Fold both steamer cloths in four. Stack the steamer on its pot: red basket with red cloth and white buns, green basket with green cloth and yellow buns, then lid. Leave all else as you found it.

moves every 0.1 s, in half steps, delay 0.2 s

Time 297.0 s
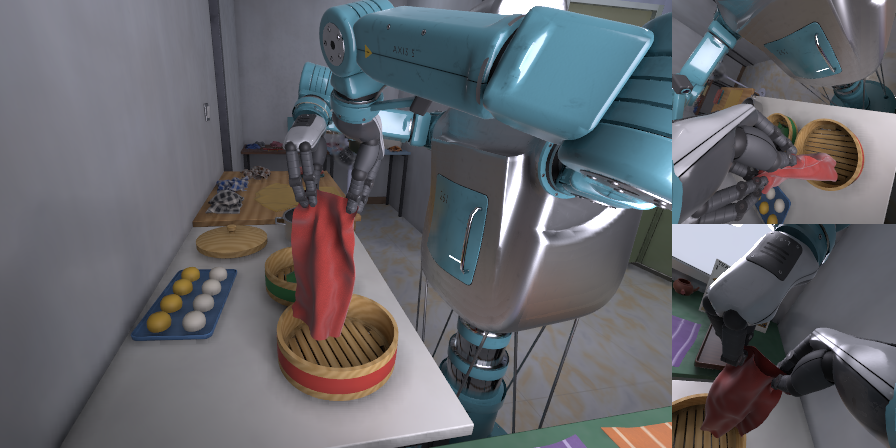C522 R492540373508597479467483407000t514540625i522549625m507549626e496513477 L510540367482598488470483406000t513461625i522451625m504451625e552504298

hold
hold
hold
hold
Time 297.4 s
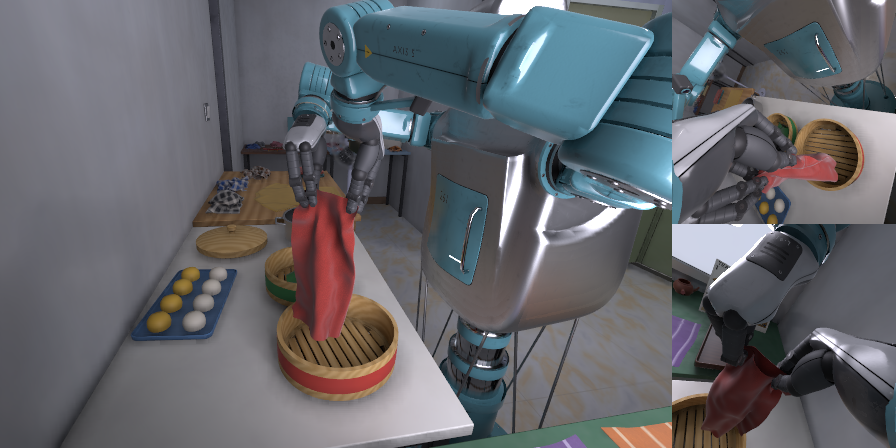C522 R492540373508597479467483407000t514540625i522549625m507549626e496513477 L510540367482598488470483406000t513461625i522451625m504451625e552504298

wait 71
R503508499503500503500 L505510498500500496500
R503520497505500509500 L511520496500500491500
R506530496506500511500 L512530492498500488500
R504538495509500510500 L512536492499500487500
R504542495509500508500 L509542495501500487500
R502542494509500508500 L504542495503500488500
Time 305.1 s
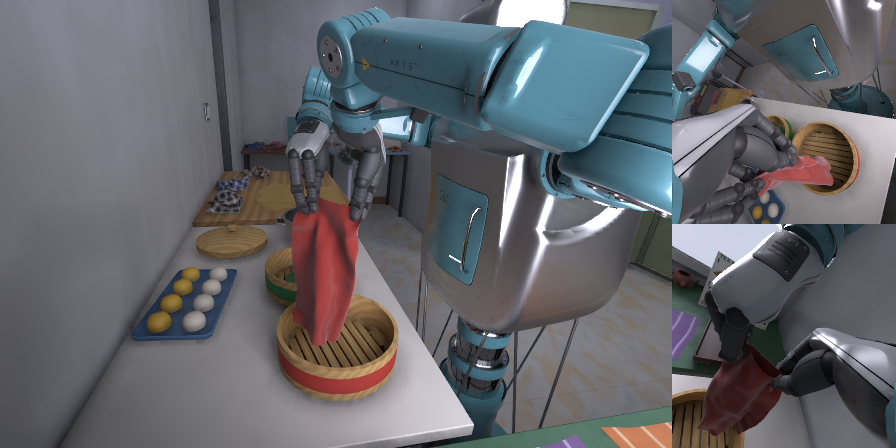C522 R492543373503598482468484407000t514540625i522549625m507549626e496513476 L511543366486598488470484406000t513461625i522451625m504451625e552506298

R503536497508500506500e500500489 L502538494504500491500
R503530497507500503500 L502530496503500493500
R501516498 L501518498
hold
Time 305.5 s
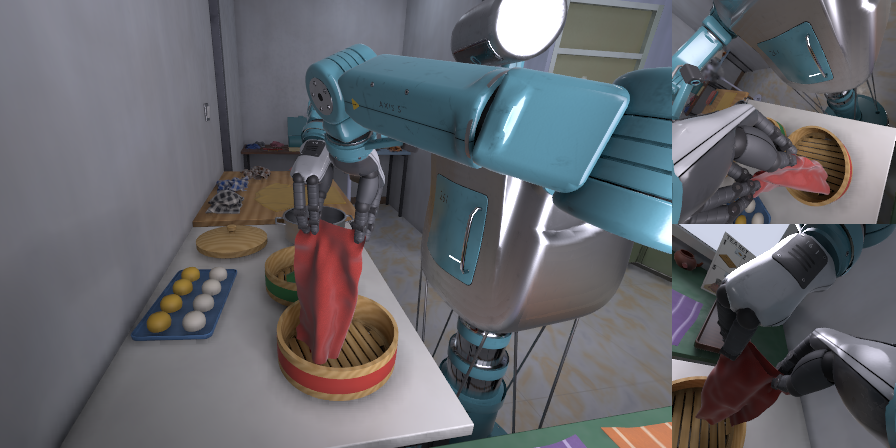C522 R493552372498599488469488406000t514540625i522549625m507549626e496514473 L513551365495599489468488406000t513461625i522451625m504451625e551511297

hold
hold
hold
hold
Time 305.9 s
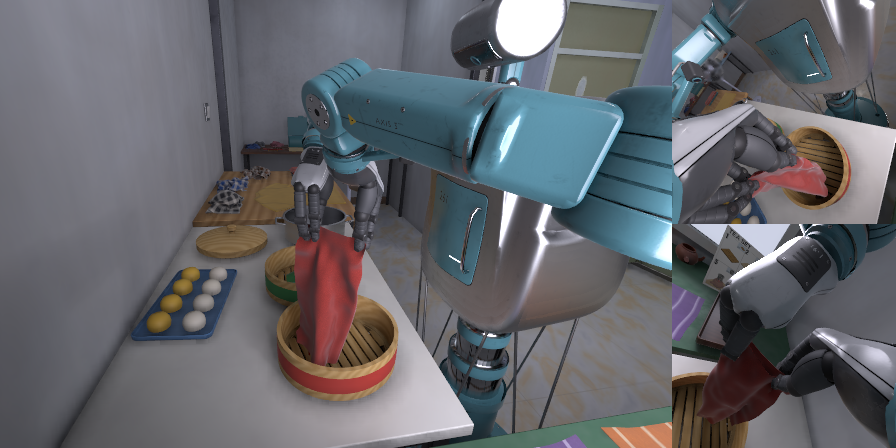C522 R493554372497599490469489406000t514540625i522549625m507549626e496514472 L513554365496599490468489406000t513461625i522451625m504451625e551512297

hold
hold
hold
hold
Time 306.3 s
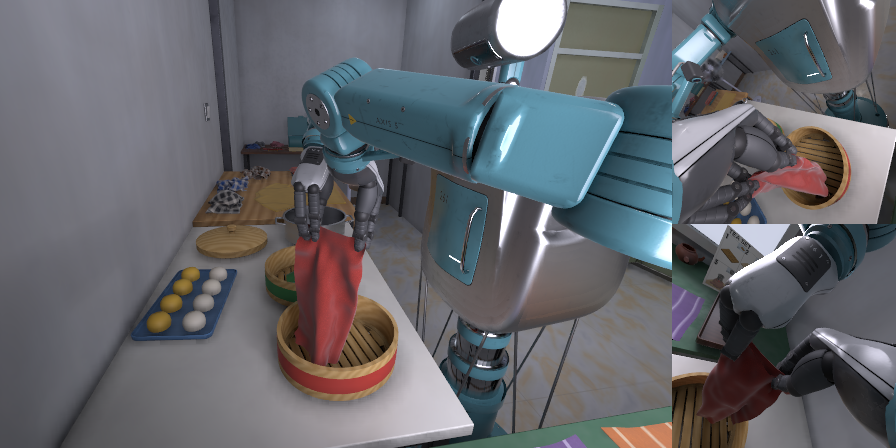C522 R493554372497599490469489406000t514540625i522549625m507549626e496514472 L513554365496599490468489406000t513461625i522451625m504451625e551512297

R502500510502500501500 L504500511
R506500520 L508500521503500499500
R508500527 L509500526e493494506
R508500527 L508500527e493490506
R508500527503500499500 L510500528
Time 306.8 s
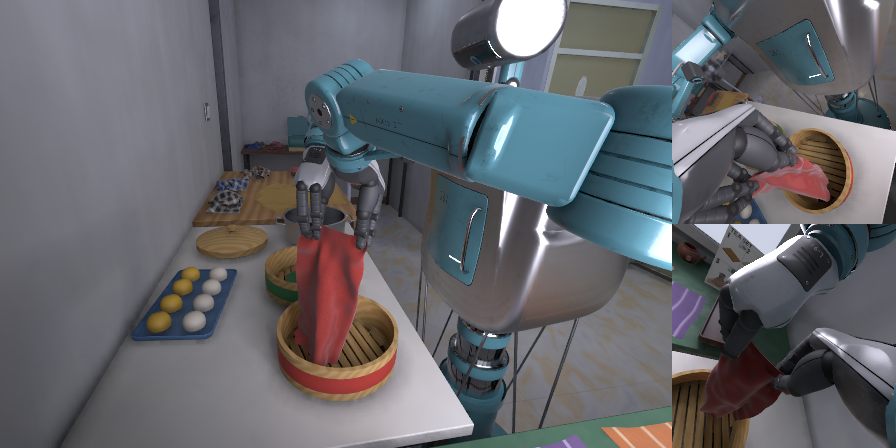C522 R494554374497599490469490406000t514540625i522549625m507549626e496514474 L514554367497600491468490406000t513461625i522451625m504451625e551512297

R510500528 L510500528503500499500
R509500530 L511500529
R511502531 L511500531
R512502533503500499500 L512500533
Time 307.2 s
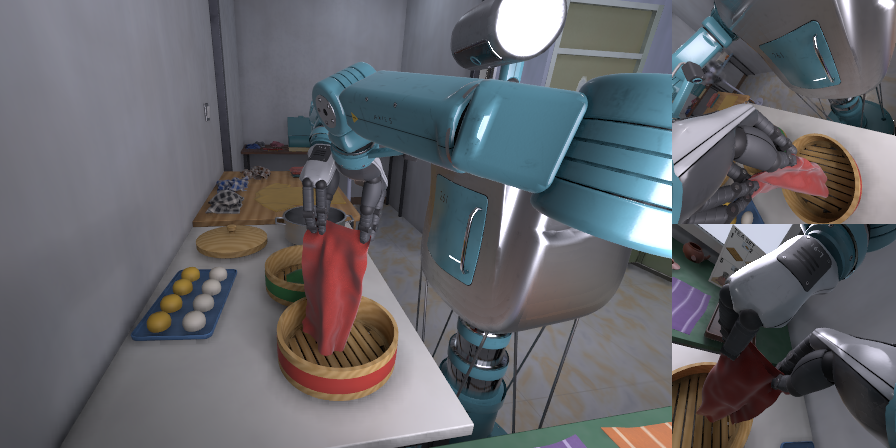C522 R496554380497600491469491405000t514540625i522549625m507549626e496514479 L516554373497600492468491406000t513461625i522451625m504451625e548511299

R513500536 L513500536503500499500
R512500538503500499500 L513502536
R513500540 L514502539
R514502543503500499500 L514502543503500499500
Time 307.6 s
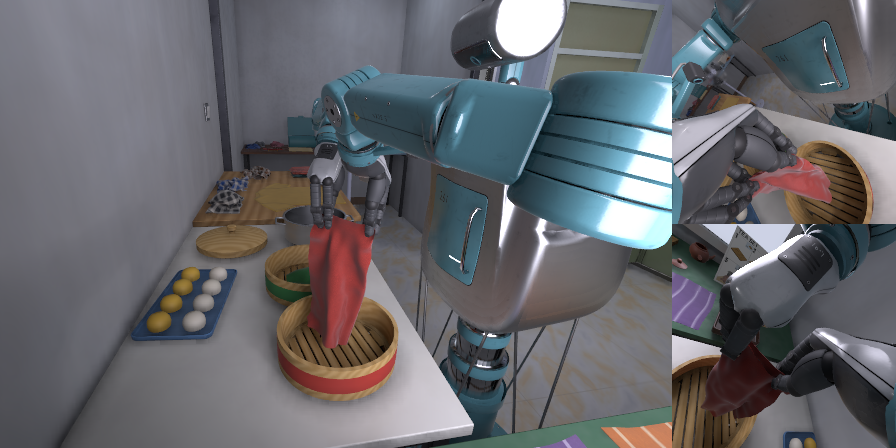C522 R498554387497600492469492405000t514540625i522549625m507549626e496514485 L518554380497600493468492406000t513461625i522451625m504451625e545510301

R514502548e510494543 L516500548e479490524
R516502553503500499500 L518502554e475488528
R519502556 L519502556502500501500e472488534
R519506556503500499500 L520506554503500499500e474496530
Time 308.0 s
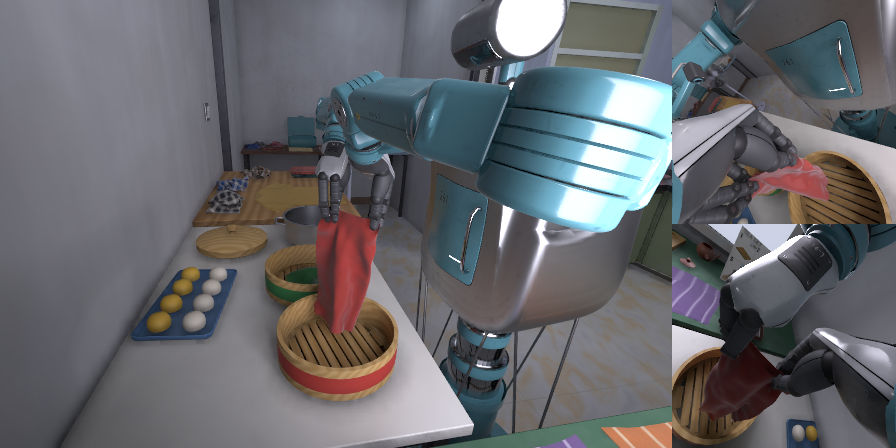C522 R501554396498600493469493405000t514540625i522549625m507549626e498514493 L521554390498600494468493406000t513461625i522451625m504451625e541510306

R516508548 L517508547e477498529
R510516533 L512516533e482504521
R505524518 L507524518e490506513
R500536504503500499500 L501536503503500499500
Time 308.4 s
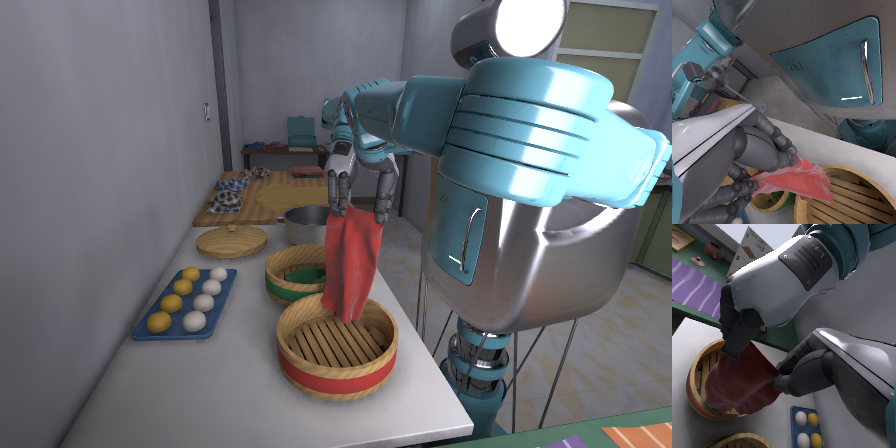C522 R505556407498600494469494405000t514540625i522549625m507549626e501514504 L525555400498600494468494406000t513461625i522451625m504451625e536508312

R498542490503500497500 L498544490504500500500
R490544472506500496500 L492544473507500499500
R485536459508500497500 L487536460508500497500
R485530454 L485530454505500498500
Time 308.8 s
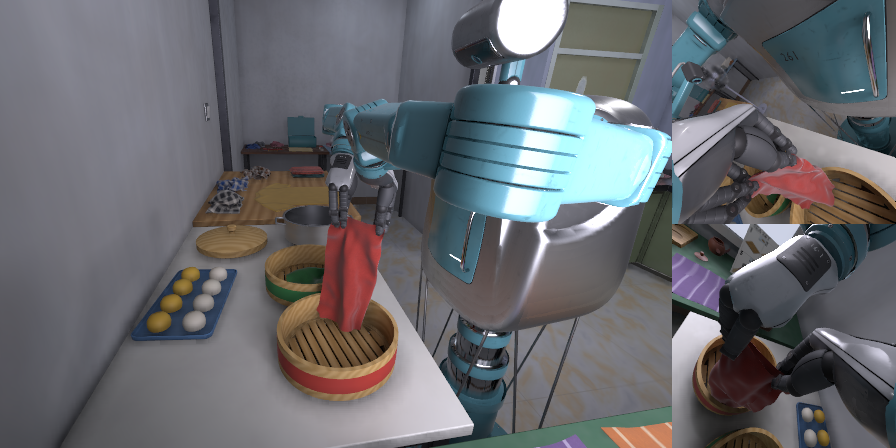C522 R505563407499600496469496405000t514540625i522549625m507549626e502518505 L525563401499600496468496406000t513461625i522451625m504451625e535512313

R486528457 L487528455503500499500
R486526461502502501500 L485526459
R486522461 L486524461
R486520461 L486520461
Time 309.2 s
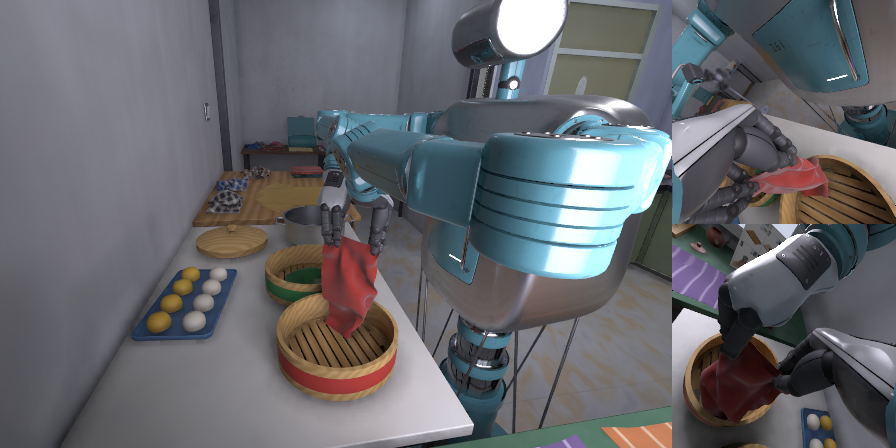C522 R502570398500600500469500405000t514540625i522549625m507549626e498521495 L522569392500600500468500405000t513461625i522451625m504451625e540518306

R487518464 L488518462e519504482
R488518467 L489518465
R490518467 L488516468
R489516469e497504471 L489516469
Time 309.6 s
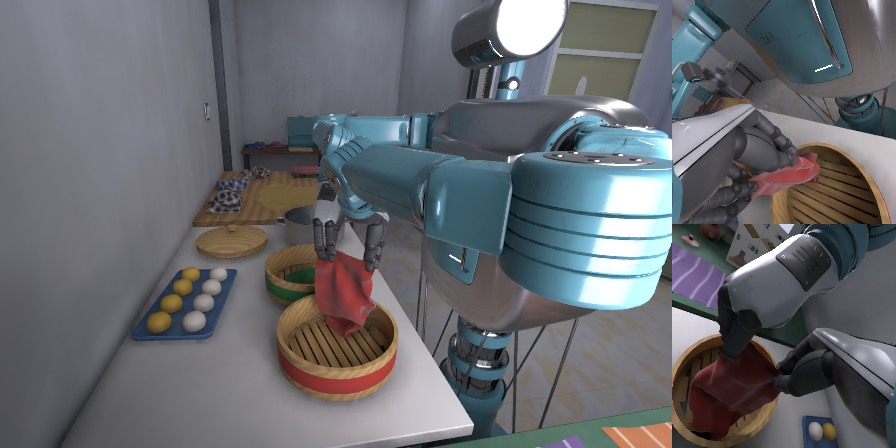C522 R499574391500600500468501405000t514540625i522549625m507549626e496523487 L520574384500600500468500405000t513461625i522451625m504451625e544521302

R490516472e499502473 L490516472
R490514472 L492516473
R491514474 L491516474
R491514476 L491514474
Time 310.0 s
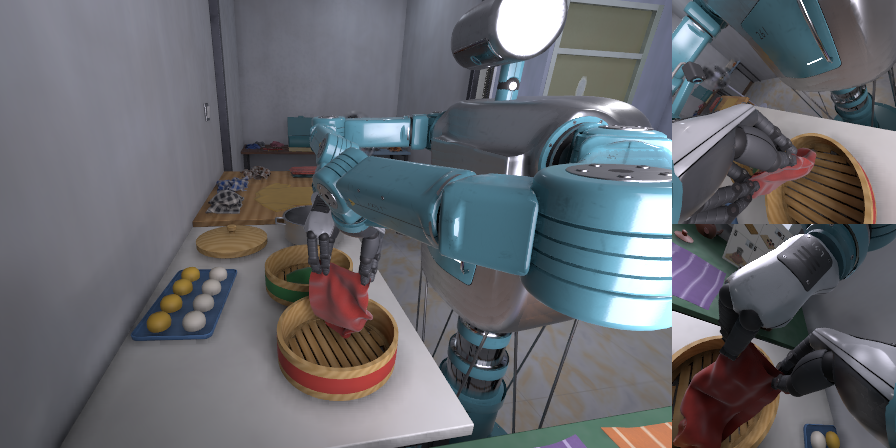C522 R497577384500600500468500405000t514540625i522549625m507549626e496525480 L517577378500600500468500405000t513461625i522451625m504451625e547523299

R492514477 L492512477
R492512477 L492512477
R494510480 L494512480
R495506487 L495508487
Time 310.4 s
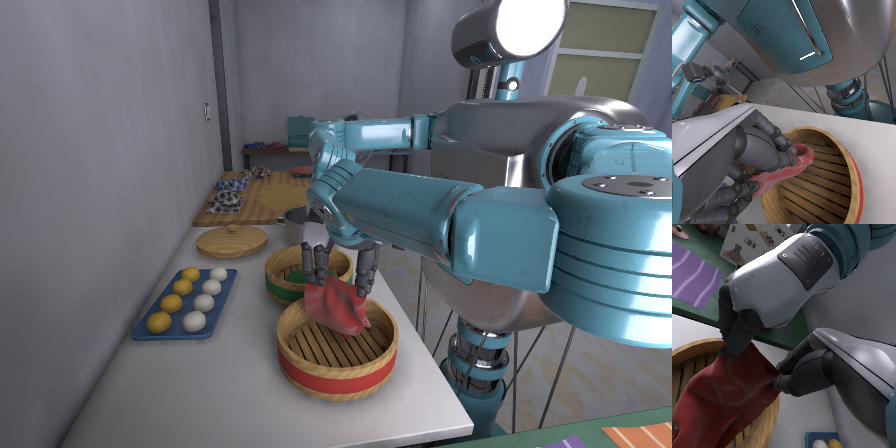C522 R496580379500600500468500405000t514540625i522549625m507549626e496527475 L516580373500600500467500405000t513461625i522451625m504451625e550524297

hold
R500500500
hold
hold
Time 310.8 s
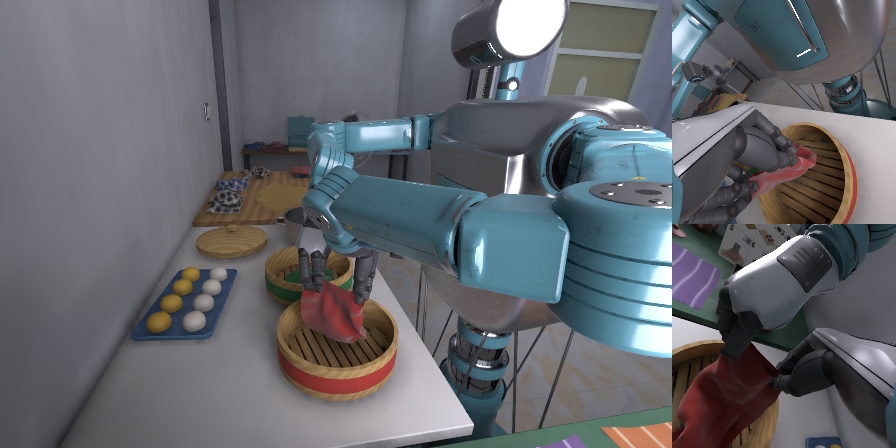C522 R495581377500600500468500405000t514540625i522549625m507549626e496528472 L515581370500600500468500405000t513461625i522451625m504451625e551525297

hold
hold
hold
hold
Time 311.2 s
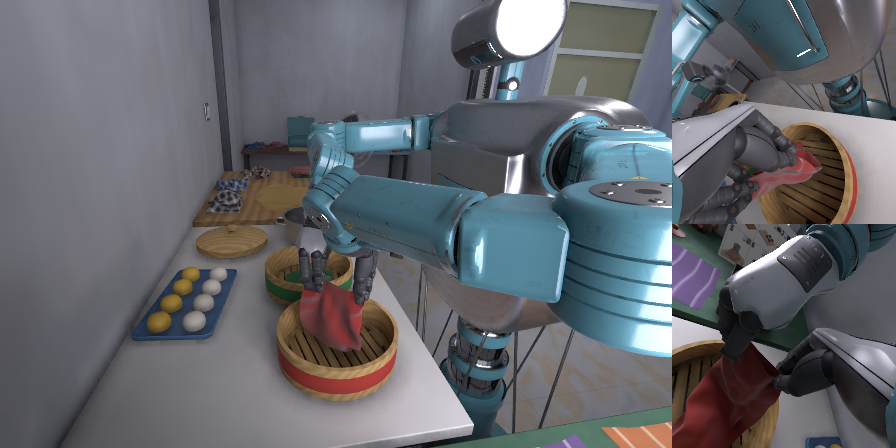C522 R495581377500600500468500405000t514540625i522549625m507549626e496528473 L515581370500600500468500405000t513461625i522451625m504451625e551525297

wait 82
L501500498
R497500492 L500500491
R496500485 L496500485
R494502478 L492502477
R494502473 L492502473
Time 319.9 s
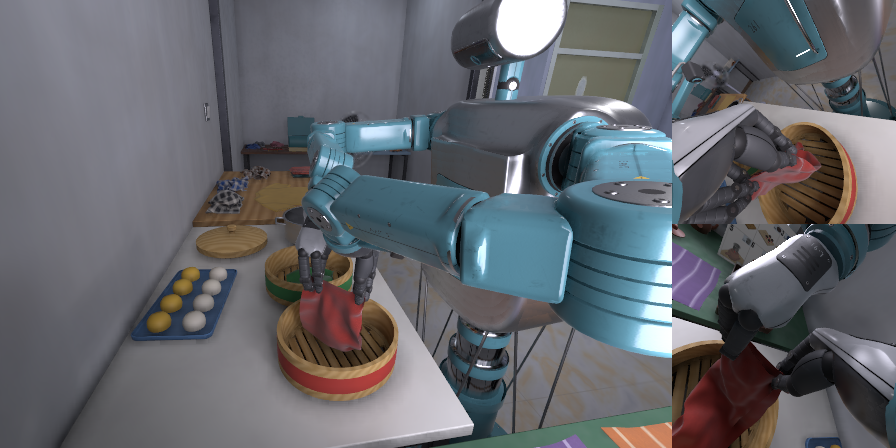C522 R494581376500600500468500405000t514540625i522549625m507549626e496528472 L515581369500600500468500405000t513461625i522451625m504451625e551525296

R491502470 L491502470
R491502466 L492504468
R491504466 L491504466
R491504466 L491504466
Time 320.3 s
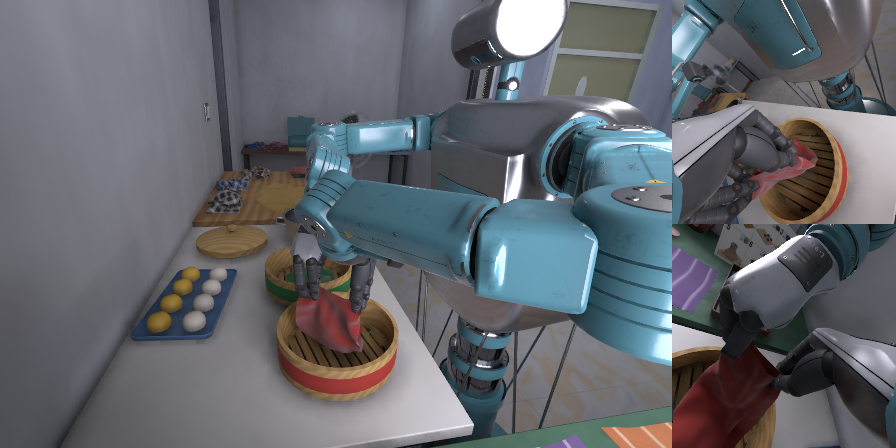C522 R493582371500600500468500405000t514540625i522549625m507549626e497528467 L513582364500600500467500405000t513461625i522451625m504451625e553526295

R492504468 L492504468
R492504473 L492506473e509494493
R492504477 L493504475
R495504482 L495504481
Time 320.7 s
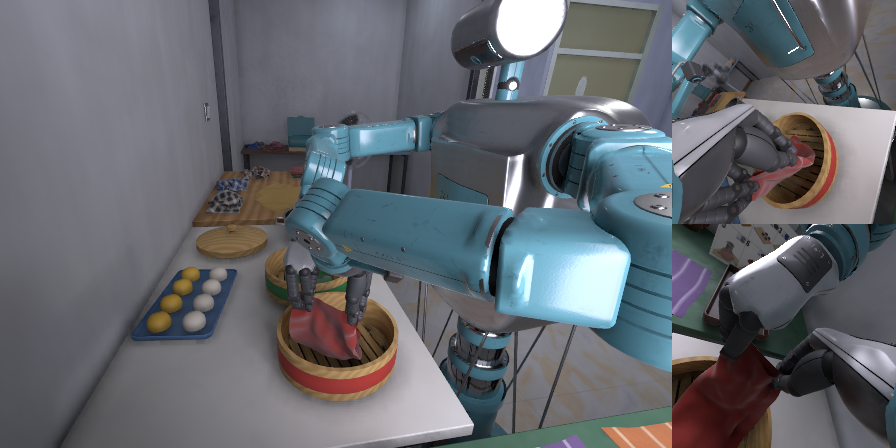C522 R491583364500600500468500405000t514540625i522549625m507549626e498529460 L511583357500600500468500405000t513461625i522451625m504451625e556526293

R498502488 L498502488
R500502496
hold
hold
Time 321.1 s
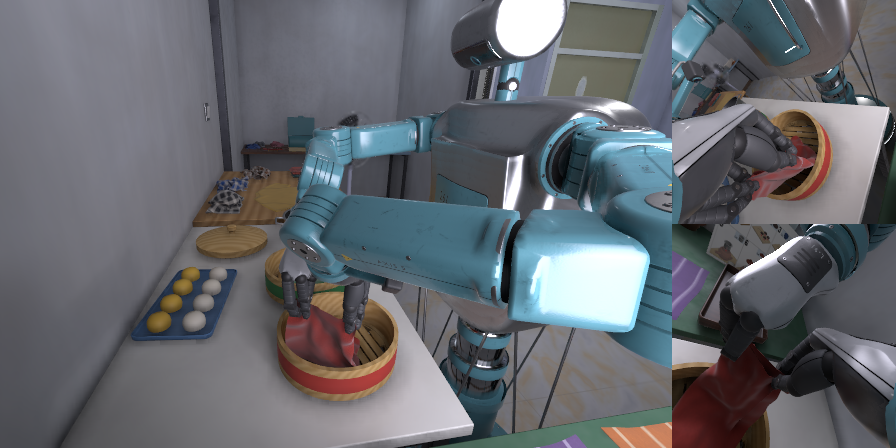C522 R490583360500600500468500405000t514540625i522549625m507549626e499530456 L510583354500600500468500405000t513461625i522451625m504451625e557526293

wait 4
R500492509e496488509 L500494509
R504484517 L504486517
R506478520 L506480520
R508480521 L508478521
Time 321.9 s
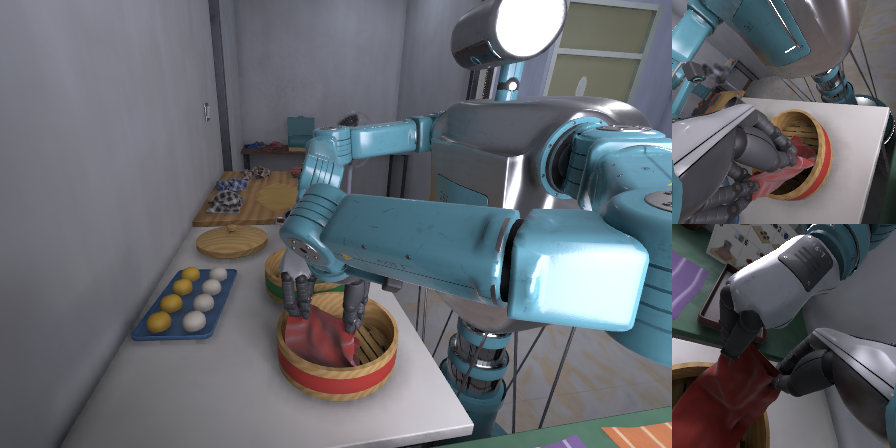C522 R490583361500600500468500405000t514540625i522549625m507549626e499529456 L510583354500600500468500405000t513461625i522451625m504451625e557525293

R508480521 L508478521
R508478521 L508480523
R506476522 L508478523
R508478523 L508476523
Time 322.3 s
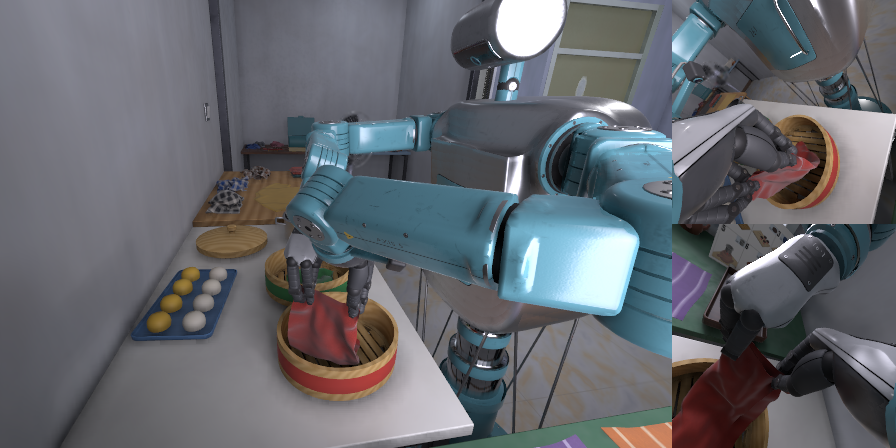C522 R492579365500600500468500405000t514540625i522549625m507549626e497527461 L512578358500600500468500405000t513461625i522451625m504451625e556524293

R507476525 L508476523
R509474526 L509476526
R508472527 L510474528
R510472528 L510470528
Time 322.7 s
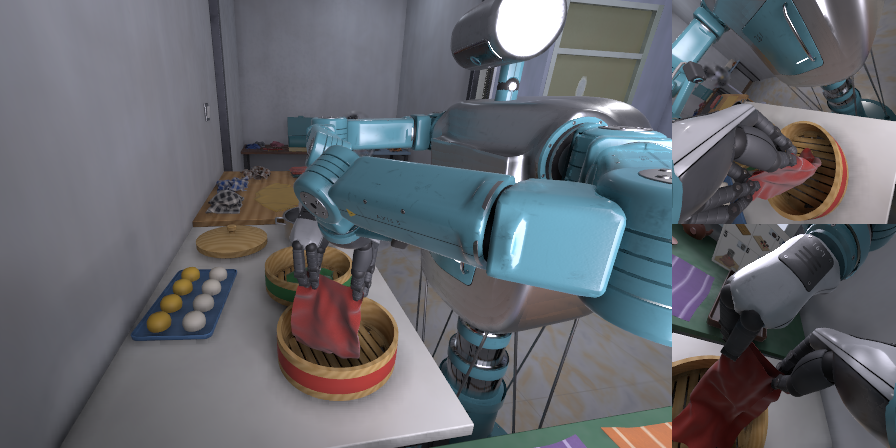C522 R494574370500600500468500405000t514540625i522549625m507549626e496524466 L513574363500600500468500405000t513461625i522451625m504451625e554522294

R510468528 L510466528e491478507
R511462529498500499500 L511462529500500500500
R511458531 L511460529
R510458533497500501500 L512460532497500501500
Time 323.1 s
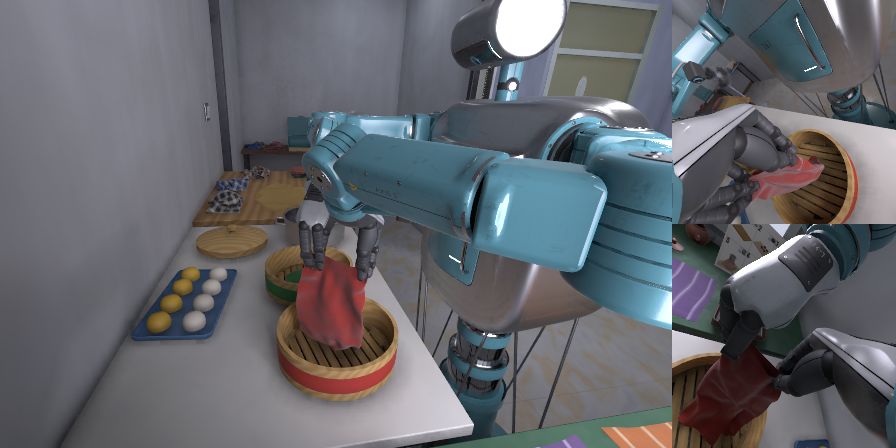C522 R495568376500600500468500405000t514540625i522549625m507549626e496521471 L515568369500600500468500405000t513461625i522451625m504451625e552519295

R512460533e501474533 L512460533
R513466536497498501500e503476534 L513464536497500501500
R514474539 L515474537
R515482541498500499500 L515484541497500501500
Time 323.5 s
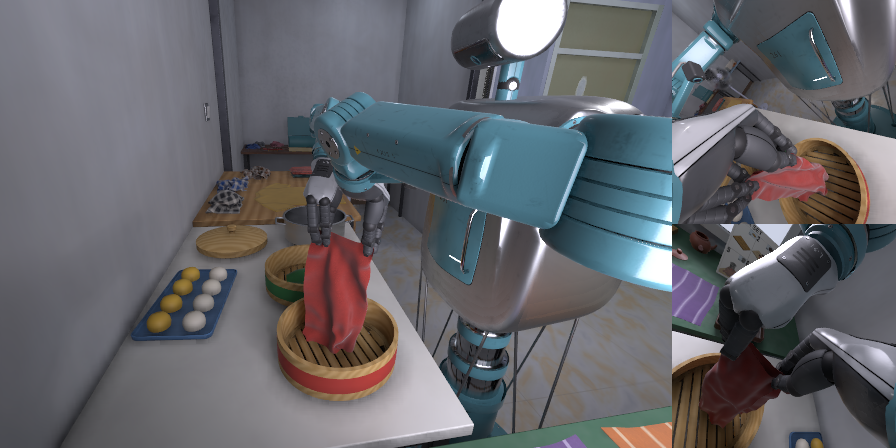C522 R498559382499600498468498405000t514540625i522549625m507549626e496516479 L518559375499600498468498405000t513461625i522451625m504451625e549515298

R515492550 L517492551
R518498560497500501500 L520496559e469482532
R521500568 L523500567500500500500e466478538
R523500569 L523502567498500499500e465478540
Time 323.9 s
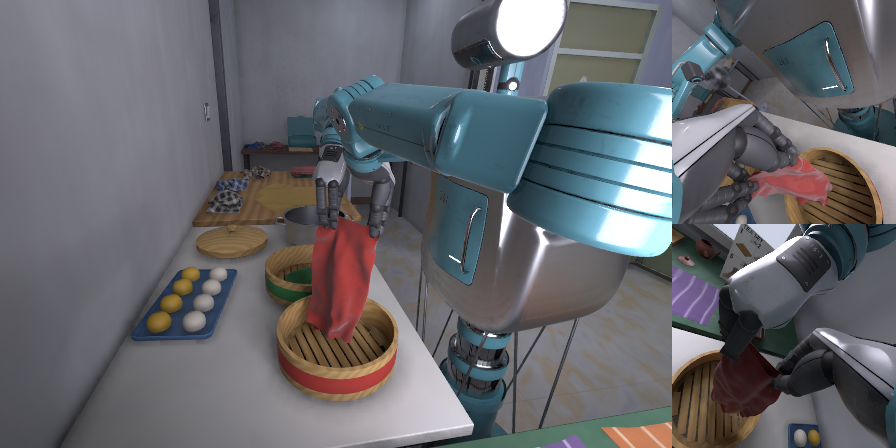C522 R501555391499600496468496405000t514540625i522549625m507549626e497514488 L521555384498600496468496405000t513461625i522451625m504451625e544511302

R520500559 L522500560e467484540
R517504547 L519504547500500500500e475490533
R511516529 L511516529e484506517
R506532511 L506532511e492518503
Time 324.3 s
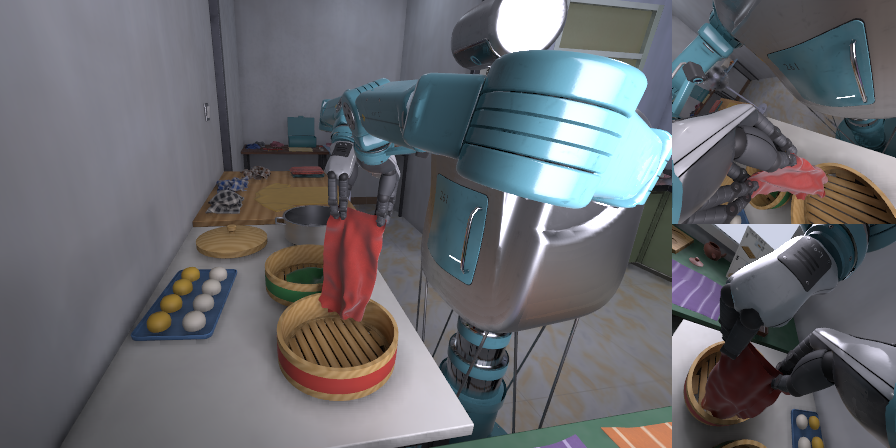C522 R505555404498600495468494405000t514540625i522549625m507549626e500515501 L526555397499600495468495406000t513461625i522451625m504451625e537507310

R501542494503500499500 L501542494503500499500e501524492
R494540480503500497500 L494540478505500498500e513526480
R490536463505500498500 L490536463507500499500e523536466
R487532451507500499500 L487532451507500499500e530540461
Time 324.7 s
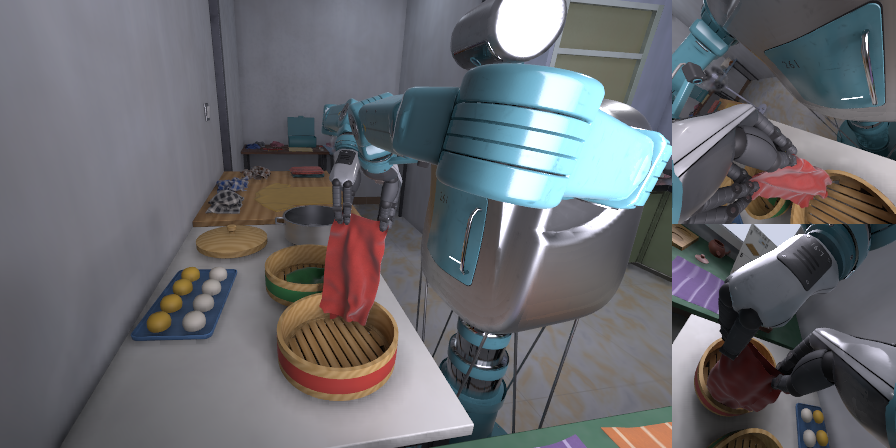C522 R507561408498600496469495405000t514540625i522549625m507549626e501518504 L527561401499600496467496406000t513461625i522451625m504451625e535509312

R483528449 L484528447e532530462
R483524453 L484524452e528518471
R488522458500500500500 L488522458500500500500
R487520460 L487520460
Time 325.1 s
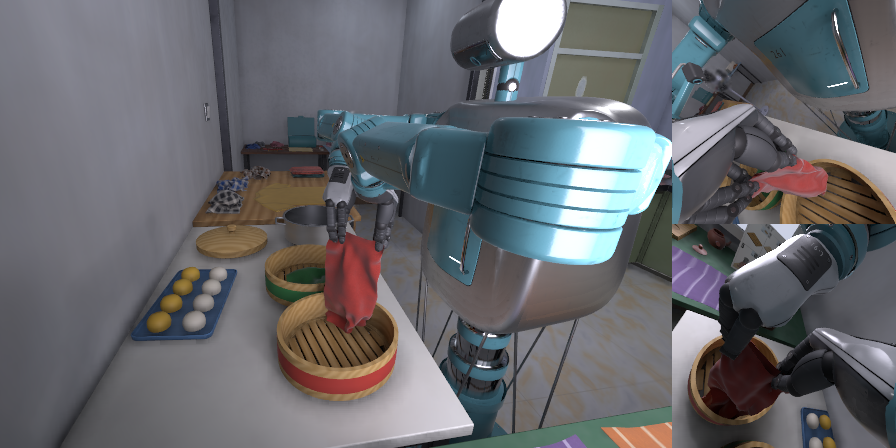C522 R504568399500600500469500405000t514540625i522549625m507549626e498521494 L524568392500600500467500405000t513461625i522451625m504451625e541516305

R485518459 L485518459
R487518460 L485518459
R488516462 L486518461
R487516464 L487516464
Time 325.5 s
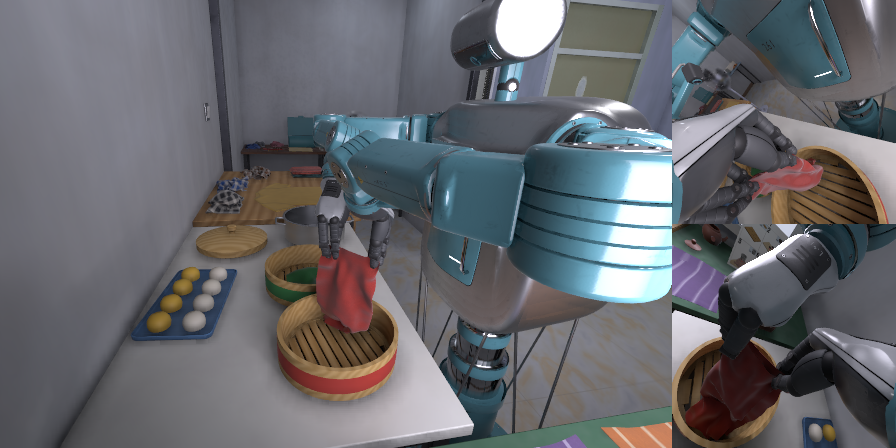C522 R501572390500600500469500405000t514540625i522549625m507549626e496524485 L522572383500600500467500406000t513461625i522451625m504451625e546520300

R486516466 L488514467
R490516467 L490516467
R491514470e501504472 L489516469
R490514472e501500472 L490514472
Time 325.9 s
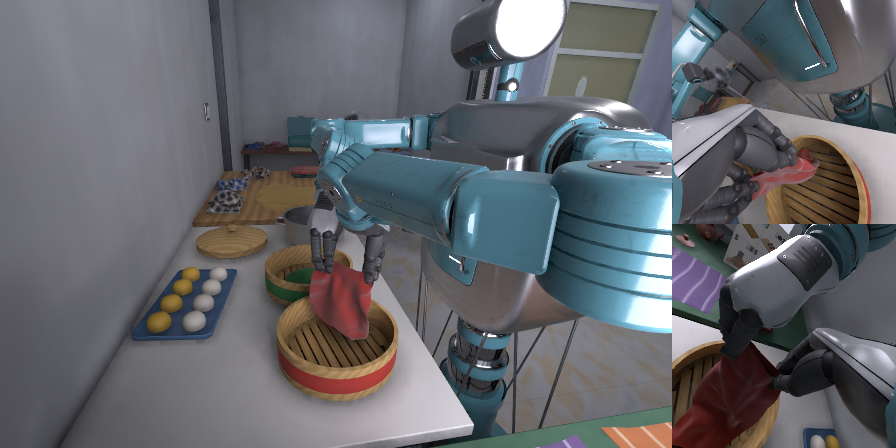C522 R499575383500600500469500405000t514540625i522549625m507549626e496526478 L519575376500600500467500405000t513461625i522451625m504451625e550522297

R490512472 L490512472
R490512472 L490514472
R490512474 L490512472
R491512474 L491512474
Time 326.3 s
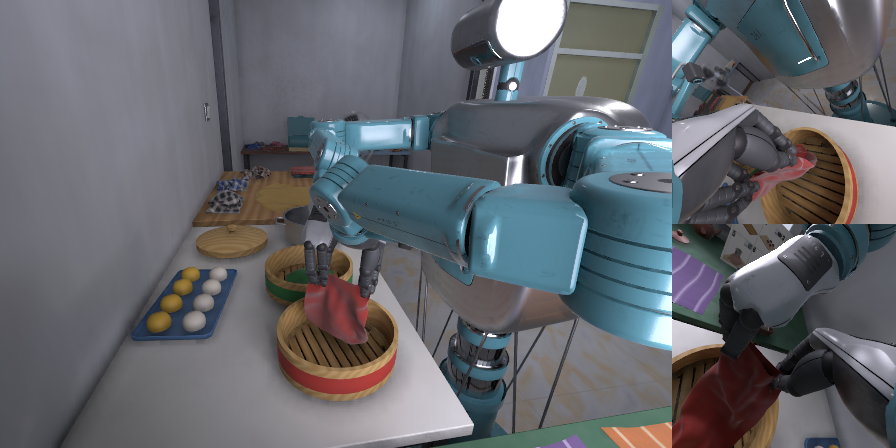C522 R497578376500600500469500405000t514540625i522549625m507549626e496527472 L517578370500600500467500405000t513461625i522451625m504451625e553524295

R493512475 L493512475e509498495
R492512477 L492512477
R496508485 L494506484
hold
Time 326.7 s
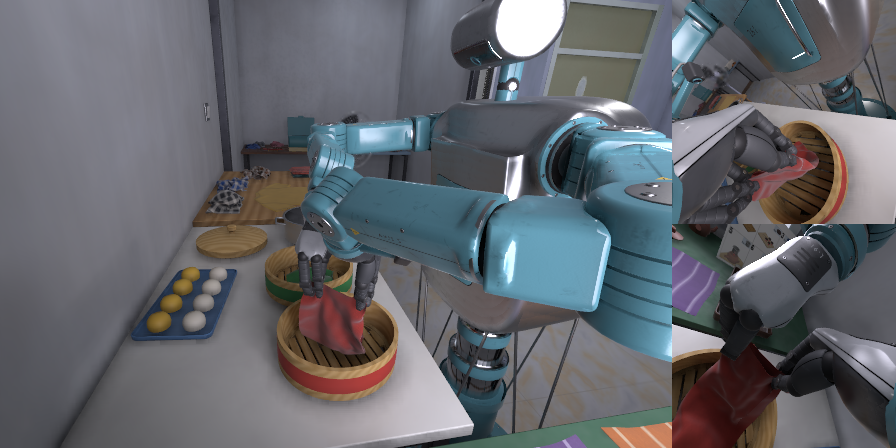C522 R495581371500600500469500405000t514540625i522549625m507549626e497529467 L515581364500600500467500405000t513461625i522451625m504451625e555525294

hold
hold
hold
hold
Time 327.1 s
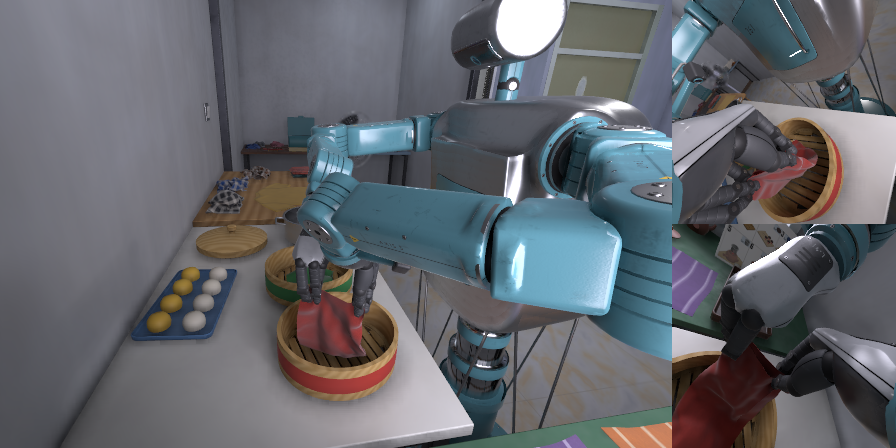C522 R494582369500600500469500405000t514540625i522549625m507549626e497529465 L514582362500600500467500405000t513461625i522451625m504451625e555524294

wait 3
R497510497 L499510497
R495518491 L497520492
R495524491 L495526491
R496524494 L496524494
R498526499 L498524499
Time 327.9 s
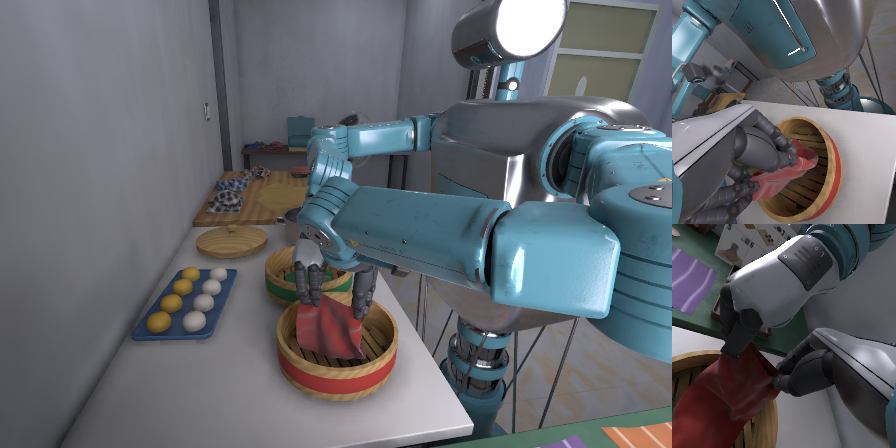C522 R494584368500600500469500405000t514540625i522549625m507549626e497530464 L514584362500600500467500406000t513461625i522451625m504451625e555525294

R500526504497500501500 L501526503497500501500
R503528514490500502500 L503528512490500502500
R504528526485500504500 L507528525485500504500
R507524534484500506500 L506522535484500506500
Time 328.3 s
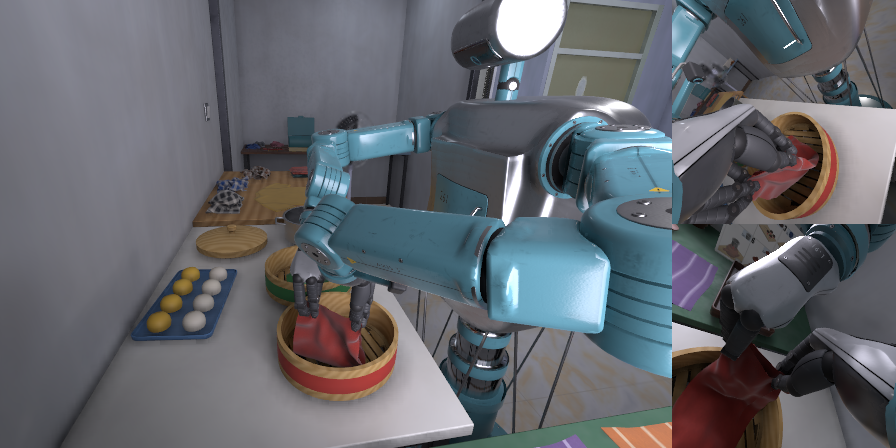C522 R494589368500600499469499405000t514540625i522549625m507549626e498534464 L513589361500600500467499405000t513461625i522451625m504451625e555528294

R508520536485500504500 L507518538484498506500e470492520
R509516539487500505500 L511514540487500505500e469490521
R511514544488500503500 L512514542487500505500
R511514544488500503500 L513514545488500503500
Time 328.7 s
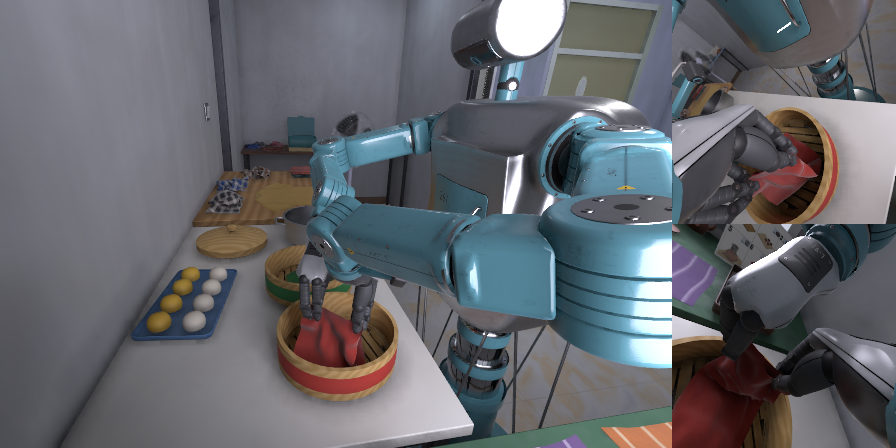C522 R495594374496599489469488406000t514540625i522549625m507549626e498540474 L515594367496599489468488406000t513461625i522451625m504451625e550527298

R512516542488500503500 L512516542489500504500
R509522539489500504500e516524553 L510520537489500504500
R508524536490500502500 L509524534490500502500
R508526532490500502500 L507526534492500503500
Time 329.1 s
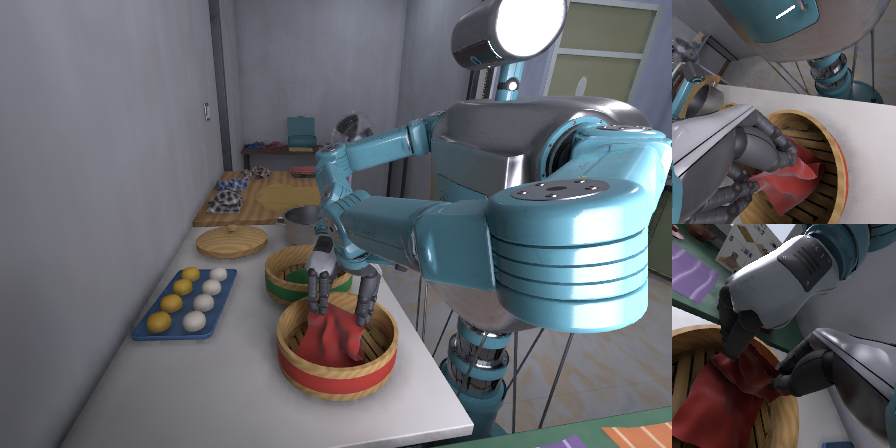C522 R497597382493598480469479407000t514540625i522549625m507549626e501546486 L517597375493598480468479408000t513461625i522451625m504451625e543527303

R505526528492500503500 L507526529492500503500
R503526523492500503500 L507524525494500504500
R503526519493500501500 L505524519495500502500
R504524517495500502500 L504524515495500502500
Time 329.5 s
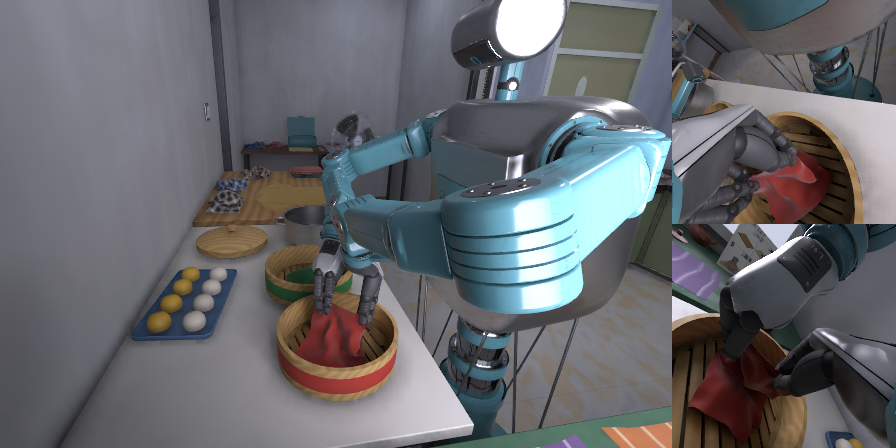C522 R499602389491596473470472409000t514540625i522549625m507549626e505552496 L519602382491596473469472409000t513461625i522451625m504451625e537529310

R503524514495500502500 L503522512495500502500
R502522512 L502522510495500502500e488504519
R502522510497500501500 L502520510
L501512507
